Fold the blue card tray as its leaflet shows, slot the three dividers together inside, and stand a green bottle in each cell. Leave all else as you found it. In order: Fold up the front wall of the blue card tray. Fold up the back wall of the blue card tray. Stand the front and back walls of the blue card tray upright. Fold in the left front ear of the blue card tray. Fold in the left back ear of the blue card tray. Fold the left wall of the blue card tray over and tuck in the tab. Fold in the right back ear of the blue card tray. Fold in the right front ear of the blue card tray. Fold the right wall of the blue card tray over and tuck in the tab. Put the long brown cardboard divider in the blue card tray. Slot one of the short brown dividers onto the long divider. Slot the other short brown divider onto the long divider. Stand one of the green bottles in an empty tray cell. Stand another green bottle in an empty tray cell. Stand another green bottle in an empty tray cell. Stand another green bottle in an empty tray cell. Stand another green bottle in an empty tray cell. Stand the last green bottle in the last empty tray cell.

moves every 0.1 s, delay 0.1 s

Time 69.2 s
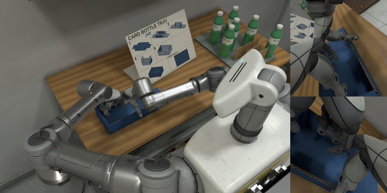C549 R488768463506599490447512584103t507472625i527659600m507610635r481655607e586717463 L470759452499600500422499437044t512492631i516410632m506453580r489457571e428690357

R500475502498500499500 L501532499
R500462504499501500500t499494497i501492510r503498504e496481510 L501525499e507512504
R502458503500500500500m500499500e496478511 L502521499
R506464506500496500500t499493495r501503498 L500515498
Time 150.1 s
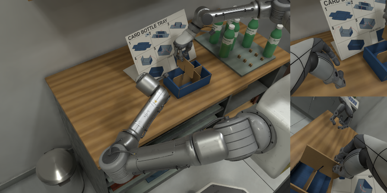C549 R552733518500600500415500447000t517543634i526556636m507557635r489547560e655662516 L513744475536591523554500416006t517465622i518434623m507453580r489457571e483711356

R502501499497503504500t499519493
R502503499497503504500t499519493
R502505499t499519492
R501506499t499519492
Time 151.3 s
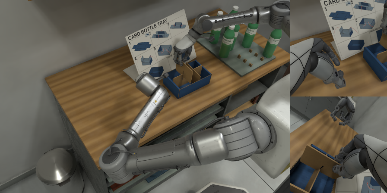C549 R552742518496600497414495450000t517542634i526556636m507557635r489547560e656669516 L513744475536591523554500416006t517465622i518434623m507453580r489457571e483711356

R502527499t498519493e493517498
R502526499t498519493
R501522499t498519492
R501517499t498519492
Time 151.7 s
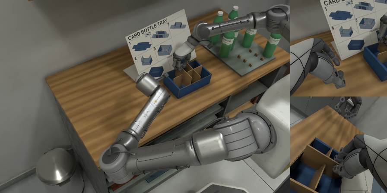C549 R552754518496600497414495450000t517542634i526556636m507557635r489547560e654675516 L513744475536591523554500416006t517465622i518434623m507453580r489457571e483711356

R501510499t498519492
R501505499t498519493
Rt498519493
Rt498519493
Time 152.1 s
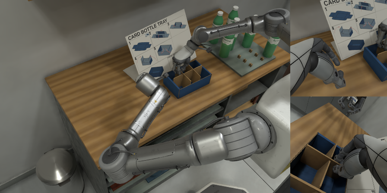C549 R552759518496600497414495450000t517542634i526556636m507557635r489547560e654678515 L513744475536591523554500416006t517465622i518434623m507453580r489457571e483711356

Rt498519493
Rt498519493
Rt499510497i498494498m500496498
R501499499t500500499i500499500m500499500
R501498499t500499500i500501500m500501500
R501498499
R501492500t500500499i500501500m500501500
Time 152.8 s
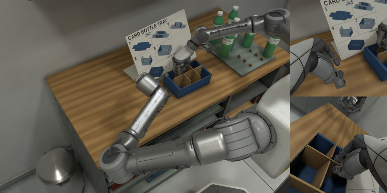C549 R552759518496600497414495450001t517540634i526557636m507557635r489547560e654678515 L513744475536591523554500416006t517465622i518434623m507453580r489457571e483711356

R501483499t500500499i500501500m500502500
R502474499t499496500i500507500m500506500
R503470499500501500500t499492500i500510499m500509500r500498505e505482502
R510467503500504500500t498489500i500512499m500511500e511478503
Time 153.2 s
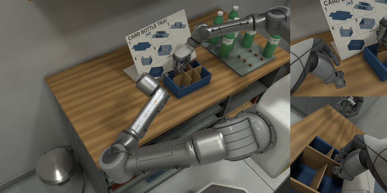C549 R552755518496600497414495450003t517540634i526558636m507559635r489547560e655675516 L513744475536591523554500416006t517465622i518434623m507453580r489457571e483711356

R521466508500508500500t498489500i500512500m500511500r500499506e523475503
R533467514500511499500t498489500i500511500m500511500r500499506e535475502
R542470518500513499500t498489500i500511500m500511500r500499505e541474499
R547473520500513499500i500508500r500499504e545477496
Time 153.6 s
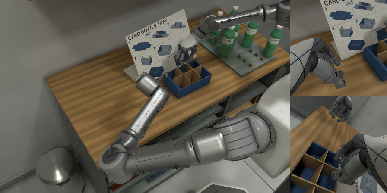C549 R559740521496600498409496459031t515526634i526574635m507574635r489545567e665664517 L513744475536590523554500416006t517465622i518434623m507453580r489457571e483711356

R548476522499513499500t499496500e545480493
R548479523499513499500e540484492
R547481525500514499500e538484490
R547481527500514499500e537485488
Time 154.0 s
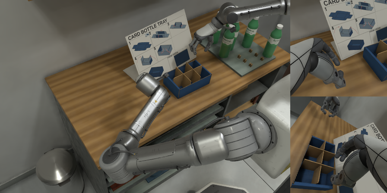C549 R577731529497600499403496475046t513519634i526582635m507582635r489544571e685654514 L513744475536591523554500416006t517465622i518434623m507453580r489457571e483711356

R546482528500513499500e532487488
R546484530500513498500
R545485532500513498500
R543486534500514499500
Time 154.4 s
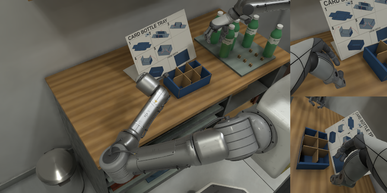C549 R598722543498600499400498497046t513519634i526582635m507582635r489544571e700648509 L513744475536591523554500416006t517465622i518434623m507453580r489457571e483711356

R541487536500514499500
R537489539500513498500e507494495
R533491542500513498500
R525493539501512499500
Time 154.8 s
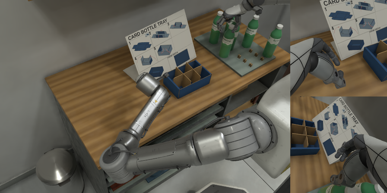C549 R616717559499600499401499516046t513519634i526582635m507582635r489544571e708646504 L513744475536591523554500416006t517465622i518434623m507453580r489457571e483711356

R517496533501509499500
R510498522501506499500
R504499509
hold
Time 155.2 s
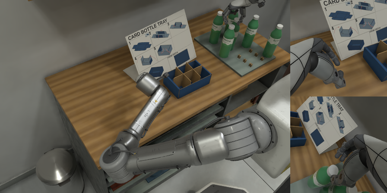C549 R623716572500600499404500529046t513519634i526582635m507582635r489544571e707646505 L513744475536591523554500416006t517465622i518434623m507453580r489457571e483711356

hold
hold
hold
hold
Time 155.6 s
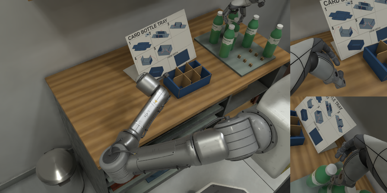C549 R624716573500600500405500530046t513519634i526582635m507582635r489544571e707646505 L513744475536591523554500416006t517465622i518434623m507453580r489457571e483711356

R498499498
hold
hold
hold
R501509497t501504500i500497500m500497500
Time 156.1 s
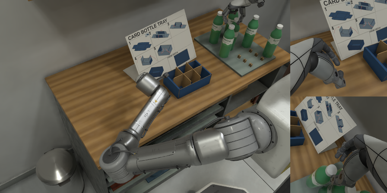C549 R623716573500600500405500530046t513519634i526582635m507582635r489544571e707646505 L513744475536591523554500416006t517465622i518434623m507453580r489457571e483711356

R502519497t501506500i500495500m500495500
R501518497
R500510498t501504500i500495500m500495500
R500504498t501503500i500495500m500495500
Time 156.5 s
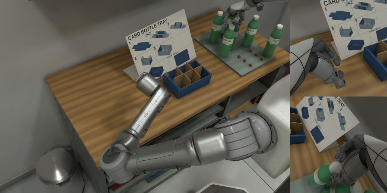C549 R624722573500600500405500530037t514524634i526578635m507577635r489544571e707649506 L513744475536591523554500416006t517465622i518434623m507453580r489457571e483711356

Rt500498500i500495500m500495500
Ri500495500m500495500
Ri500495500m500495500
Ri500495500m500495500
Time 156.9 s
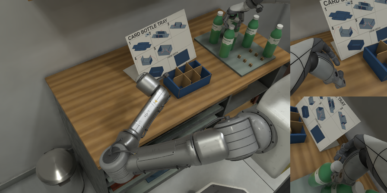C549 R624723573500600500405500530032t514523634i526572635m507572635r489544571e707649506 L513744475536591523554500416006t517465622i518434623m507453580r489457571e483711356

Ri500495500m500495500
Ri500495500m500495500
Ri500495500m500495500
Ri500494500m500501500
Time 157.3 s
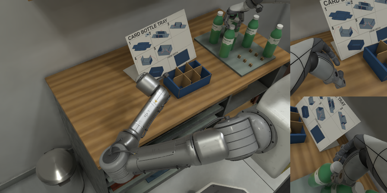C549 R624723573500600500405500530028t514522634i526566636m507566636r489544571e707649506 L513744475536591523554500416006t517465622i518434623m507453580r489457571e483711356

Rt501508499i499498499m499498499
Rt502519497i498495498m499494497r500500497
Rt502522496i498493497m499491496
Rt501518496i498491496r500500497
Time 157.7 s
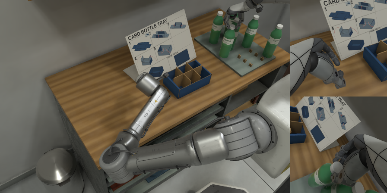C549 R624723573500600500405500530025t514524634i526565636m507565635r489544571e707649506 L513744475536591523554500416006t517465622i518434623m507453580r489457571e483711356

R501498498t501518496i498488496m500489496r500500497
Rt501518496r500500497
Rt501518496r500500497
Rt501519496r500501497
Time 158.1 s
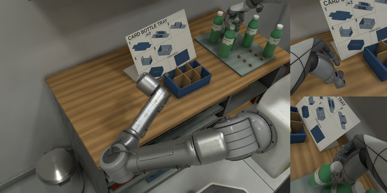C549 R624723573500600500405500530023t514525634i526564636m507565636r489544566e707649506 L513744475536591523554500416006t517465622i518434623m507453580r489457571e483711356

Rt501520495r500501497
R500494499t501521494m499489495r500501497
R500485499t501522494r500501497
R497475497t501523494i498488496m499488495e497490500
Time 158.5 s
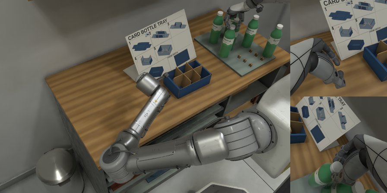C549 R624723573500600500405500530023t514525634i526564636m507564636r489545563e707649506 L513744475536591523554500416006t517465622i518434623m507453580r489457571e483711356

R493470493t501525493i498487495m499487494r500501499e497487499
R485467488t502526493i498486495m499486494
R477468482t501527493
R468470477t501527492i497487495
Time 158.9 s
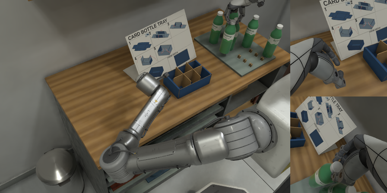C549 R622714572500600500405500530023t514525634i526564636m506564636r489546561e707644505 L513744475536591523554500416006t517465622i518434623m507453580r489457571e483711356

R461474473t501527492
R458476471t501527492e482490506
R456479469t501526492m500486493e479490507
R456481469t501526492e476491508
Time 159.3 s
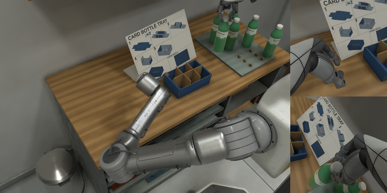C549 R606702561500600500405500530022t514525634i526564636m506564636r489546561e703640506 L513744475536591523554500416006t517465622i518434623m507453580r489457571e483711356

R456483468t501526492e474492508
R456485468t501526492
R456487468t501526492
R455490468t500526492
